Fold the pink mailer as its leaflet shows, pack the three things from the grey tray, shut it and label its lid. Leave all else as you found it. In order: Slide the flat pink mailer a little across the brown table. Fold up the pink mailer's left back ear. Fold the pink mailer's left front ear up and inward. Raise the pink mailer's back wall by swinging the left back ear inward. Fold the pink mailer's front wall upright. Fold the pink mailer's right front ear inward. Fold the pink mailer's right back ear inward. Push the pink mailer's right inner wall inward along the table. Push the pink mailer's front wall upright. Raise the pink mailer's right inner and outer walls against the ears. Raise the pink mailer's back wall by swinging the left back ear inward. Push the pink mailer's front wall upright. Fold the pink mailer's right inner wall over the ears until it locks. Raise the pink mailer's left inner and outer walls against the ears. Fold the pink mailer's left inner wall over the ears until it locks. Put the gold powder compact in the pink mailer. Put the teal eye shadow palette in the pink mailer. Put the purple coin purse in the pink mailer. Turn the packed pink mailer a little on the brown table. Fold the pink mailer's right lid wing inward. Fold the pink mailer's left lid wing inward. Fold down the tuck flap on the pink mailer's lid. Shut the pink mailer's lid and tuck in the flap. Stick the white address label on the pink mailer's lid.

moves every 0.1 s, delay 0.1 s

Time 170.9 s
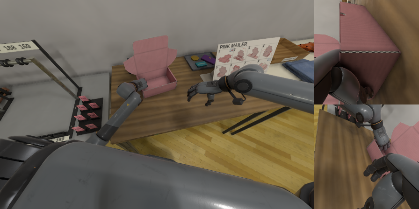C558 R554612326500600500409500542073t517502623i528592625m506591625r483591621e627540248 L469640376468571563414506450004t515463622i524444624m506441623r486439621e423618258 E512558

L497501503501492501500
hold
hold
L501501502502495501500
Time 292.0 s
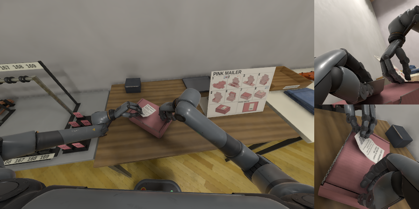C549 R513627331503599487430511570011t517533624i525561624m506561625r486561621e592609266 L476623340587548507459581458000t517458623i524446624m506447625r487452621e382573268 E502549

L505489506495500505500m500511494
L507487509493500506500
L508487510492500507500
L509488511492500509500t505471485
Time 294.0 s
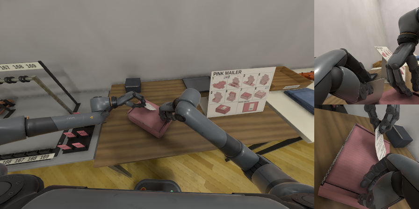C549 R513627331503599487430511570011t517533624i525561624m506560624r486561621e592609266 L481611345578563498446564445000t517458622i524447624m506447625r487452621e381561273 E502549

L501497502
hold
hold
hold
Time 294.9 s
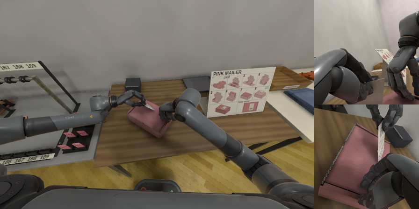C549 R513627331503599487430511570011t517533624i525561624m506560624r486561621e592609266 L482608346579562499448566447000t517458622i524447624m506447625r487452621e381561272 E502549

L500496501501500498500
L501496501501500498500
L501496501502500498500
L501496501502500498500
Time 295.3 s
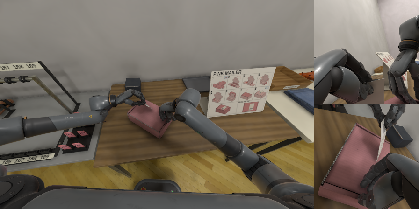C549 R513627331503599487430511570011t517533624i525561624m506560624r486561621e592609266 L482606345581559500449569448000t517458622i524447624m506447625r487452621e381561272 E502549

L501495502502500498500
hold
Rm500508505 L500499501501500499500
hold
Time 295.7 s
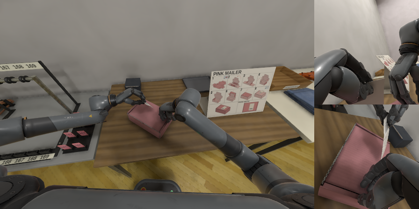C549 R513627331503599487430511570011t517533624i525561624m506560624r486561621e592609266 L482604346582557502451571450000t517458622i524447624m506447625r487452621e380561271 E502549

hold
hold
Rm500509504 L506502494503495498500
L511503487506490495500e494515480
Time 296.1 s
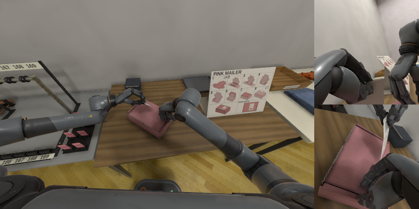C549 R513627331503599488430511570010t517533624i525561624m506560625r486561621e592609266 L482604346582557503452572450000t517458622i524447624m506447625r487452621e380562271 E502549

L513503482507488494500e495524474
Rm500510504 L513503482508488495500i499517492m500513493
L513504483508488495500
L512504485507489495500
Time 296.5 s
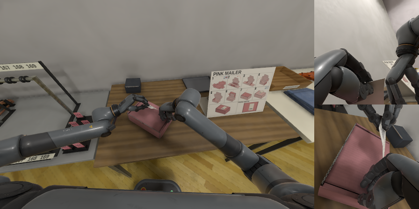C549 R513627331503599488430511570011t517533624i525561624m506560625r486561621e592609266 L487605339584548523467581452000t517458622i524447624m506447625r487452621e379572261 E502549

R502508499 L507502491504493497500
L502501498
hold
L500501502500500500500
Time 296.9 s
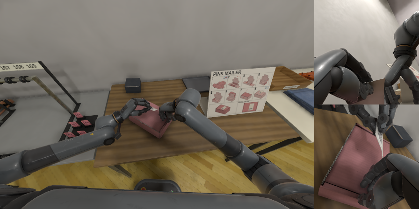C549 R513627331503599488430511570011t517533624i525561624m506561625r486561621e592609266 L489606336584544533474585453000t517458622i524447624m506447625r487452621e380582252 E502549

hold
R502506499
R503499499
R505491500499501500500m500508504
R509485505504504501500
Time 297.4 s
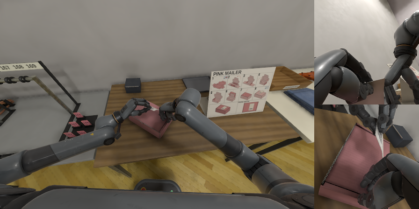C549 R514627331504599487430512570012t517533624i525561624m506563626r486561621e592609266 L489606336584544533474585453000t517458622i524447624m506447625r487452621e380582252 E502549

R512482510508507501500m500497499 L501501500
R513483512510508502500m500493497 L503505502500501500500
R513485512510508502500m500492496 L506510506500503500500
R508491508506505501500 L507512508500503500500
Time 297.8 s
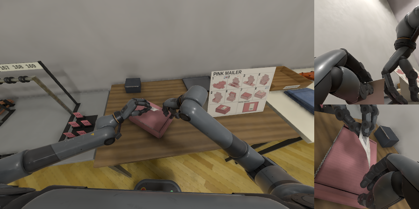C549 R518620334501600496436503577013t517533624i525561624m506565627r486561621e595608264 L490607336584544532474585453000t517458622i524447624m506447625r487452621e380583253 E502549

L506513507500503500500
R500500501 L502513501
L498512495500501500500
L496512492
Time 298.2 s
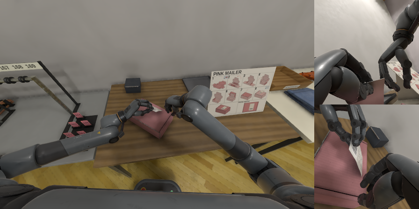C550 R520618336500600501439499580011t517533624i525561624m506560625r486561621e595608262 L492612338585543529472585455000t517458622i524447624m506447625r487452621e382584258 E502549

L495511493
L496512494
L496512495
L497511496
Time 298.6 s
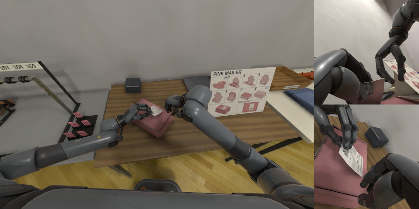C550 R520618337500600501439499580011t517533624i525561624m506560625r486561621e595608262 L490617335585544529472585455000t517458622i524447624m506447625r487452621e382584257 E502549

L498511497
L499511498
L500509499
L500505499
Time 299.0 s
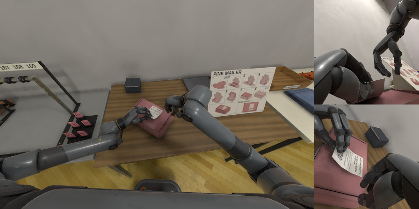C550 R520618337500600501439499580011t517533624i525561624m506560625r486561621e595608262 L489622334585544529472585455000t517458622i524447624m506447625r487452621e383585256 E502549

hold
hold
Lt506473486i499518491m500514492
hold
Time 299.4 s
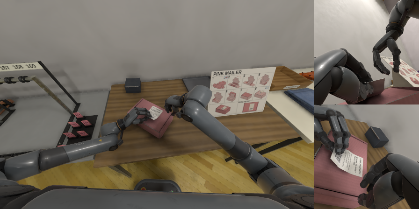C550 R520618337500600501439499580011t517533624i525561624m506560625r486561621e595608262 L489623334585543529472585455000t517458622i524447624m506447625r487452621e383586256 E502549

hold
hold
hold
hold
R486503506497497499500
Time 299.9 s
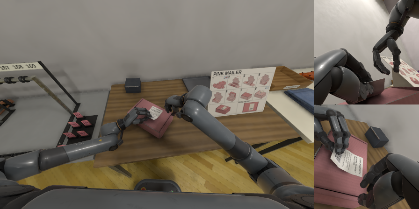C550 R520618337500600501439499580011t517533624i525561624m506560625r486561621e595608262 L489623334585544529472585455000t517458623i524447624m506448625r487452621e383586256 E502549

R472505512493493499500
R461507517491490499500
R458508518490490498500
R466510515492492498500 L499500500
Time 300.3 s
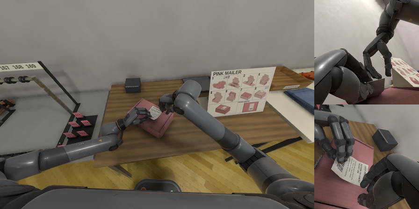C550 R510620341502600493433506574011t517533624i525561624m506560625r486561621e588606273 L489623334585544529472585455000t517458623i524447624m506448625r487452621e383586256 E502549

R477513509495494499500
R488515503
R497514500
R500509499500500501500
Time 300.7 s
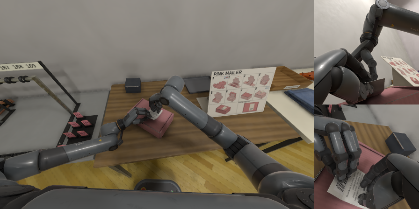C550 R499625345505599484426514566011t517533624i525561624m506560625r486561621e579604282 L489623334585544529472585454000t517458623i524447624m506448625r487452621e383585256 E502549

hold
hold
R501503499i500501501
R501505500
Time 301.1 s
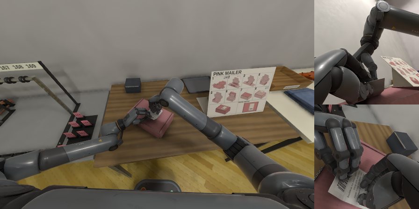C550 R499627345504599484426514566010t517533624i525559624m506560625r486561621e579605281 L489623334585544529472585454000t517458623i524447624m506448624r487452621e383585256 E502549

R501507500
R501508499i500503501
R502508499
R502509499i500505502m500502501
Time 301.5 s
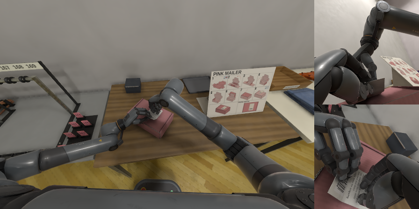C549 R499627345503599485426513566008t517533624i524557624m506559624r486561621e579605281 L489623334585544529472584454000t517458623i524447624m506449624r487452621e383586257 E502549

hold
Ri501507503
Rm500503502
Ri501508503m500504502
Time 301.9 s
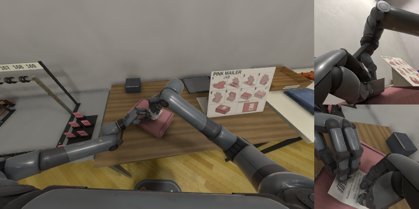C549 R499627345503599485426512566008t517533624i524557624m506558624r486561621e579605281 L489623334585544529472584454000t517458623i524447624m506449624r487452621e383586257 E502549

Ri501509502
Ri501510502m500504502 L500500501
Ri501511502m500504502
Lt504473487m500512493
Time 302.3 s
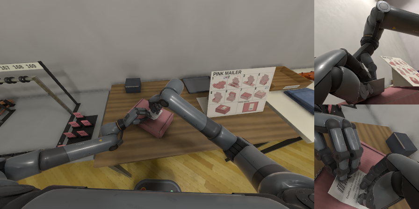C549 R499627345503599485426512566008t517533624i524557624m506559624r486561621e579605281 L489623334585544529472585454000t517458623i524447624m506449624r487452621e383586257 E502549

Ri501511503m500505502
Ri501512503
hold
Ri501512503
